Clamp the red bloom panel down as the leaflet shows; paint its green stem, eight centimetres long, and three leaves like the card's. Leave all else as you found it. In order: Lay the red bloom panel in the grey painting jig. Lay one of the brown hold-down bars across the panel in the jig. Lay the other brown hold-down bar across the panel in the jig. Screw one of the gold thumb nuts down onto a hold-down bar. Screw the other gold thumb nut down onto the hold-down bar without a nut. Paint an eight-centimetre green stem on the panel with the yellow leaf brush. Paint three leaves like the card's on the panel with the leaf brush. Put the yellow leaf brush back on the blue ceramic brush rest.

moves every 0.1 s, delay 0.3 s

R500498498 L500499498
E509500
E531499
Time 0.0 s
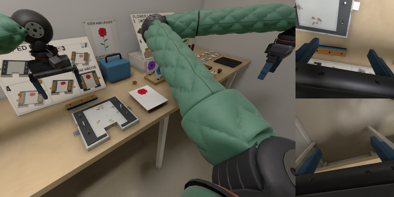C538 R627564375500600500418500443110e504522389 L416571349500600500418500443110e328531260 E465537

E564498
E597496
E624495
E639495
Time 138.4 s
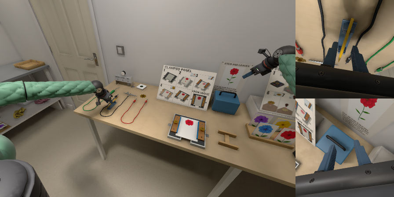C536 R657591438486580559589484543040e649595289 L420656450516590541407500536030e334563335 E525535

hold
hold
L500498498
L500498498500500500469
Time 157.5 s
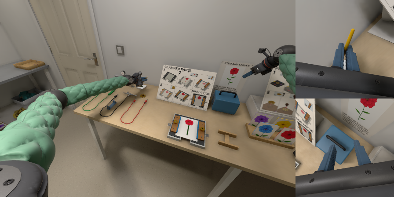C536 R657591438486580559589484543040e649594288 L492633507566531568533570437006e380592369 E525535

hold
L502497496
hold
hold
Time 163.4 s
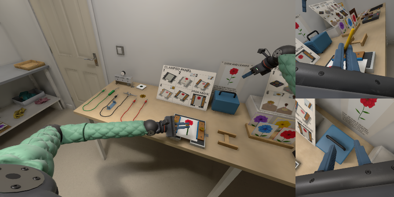C536 R657591439486580559589484543040e649594289 L553634371600500507506562422006e374629347 E525535

L500504498
L500502498
L501501498
hold
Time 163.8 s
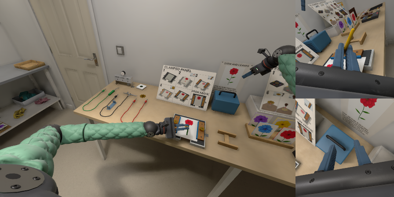C536 R657591439486580559589484543040e649594289 L553637370600500507506562422006e373628347 E525535

L501500499
hold
hold
L502500499
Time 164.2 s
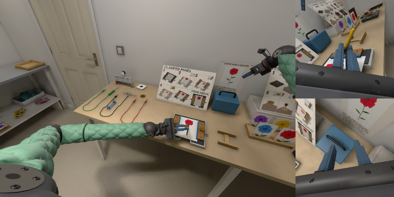C536 R657591439486580559589484543040e649594289 L553638370600500507506563422006e373628347 E525535

L504500499
L506500499
L508500499
L508500498
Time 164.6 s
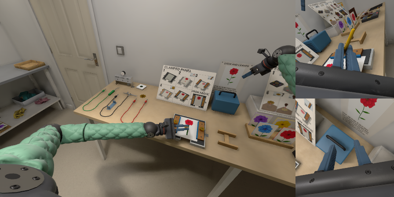C536 R657591439486580559589484543040e649594289 L553638370600500507506563422006e373628348 E525535

L509499498
L509499498
L508499498
L507499497
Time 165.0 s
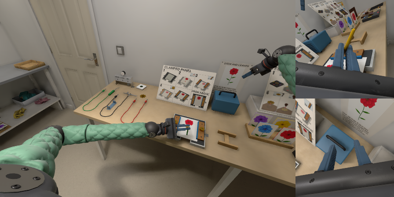C536 R657591439486580559589484543040e649594289 L555638371600500508506563422006e376631347 E525535

L506499497
L505497497
L502494497
L497490493
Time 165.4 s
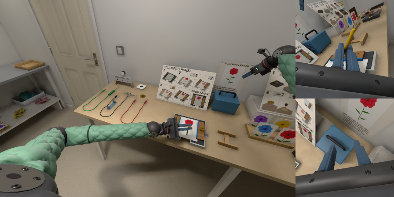C536 R657591439486580559589484543040e648594289 L558638371600500508506563422006e378633347 E525535

L491489488
L485492480
L481496475
L480500475
